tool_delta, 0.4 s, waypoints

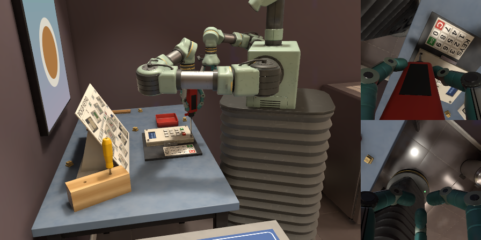R 152 398 1638, 0 100 0, 97 0 23, 20, tips 0 -18 133, 16 9 133, -15 9 133. L 26 408 1249, 3 100 -2, -43 0 -90, 41, tips 0 26 146, 35 -11 147, -17 -17 144. Base. Camera 1446, -1 35 94, 100 4 0

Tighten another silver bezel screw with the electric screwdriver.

R499501500500500500499i499499500m501499500 L500500510500500500485t500471485i457523474m530518479 B500500500
